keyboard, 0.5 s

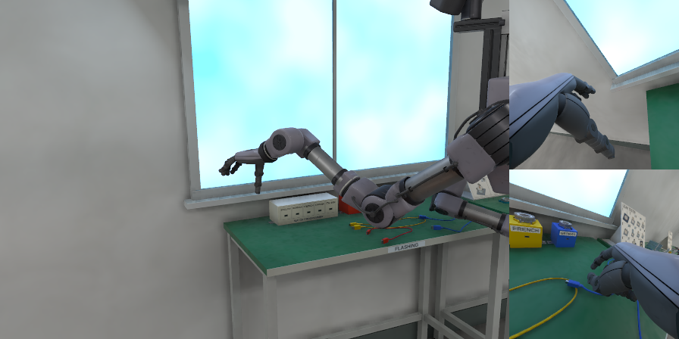R 634 519 1579, -15 90 41, 49 -29 82, 0, tips 24 57 117, 24 88 126, 5 36 72, -11 33 67, -26 31 62. L -46 321 1357, -32 91 25, 72 40 -57, 96, tips 15 12 123, 26 -105 124, 5 -106 125, -16 -106 122, -40 -102 103. Base. Camera 555, -1 21 98, 100 4 0

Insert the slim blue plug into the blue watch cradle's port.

R> a9 f23 s5 i8 q10
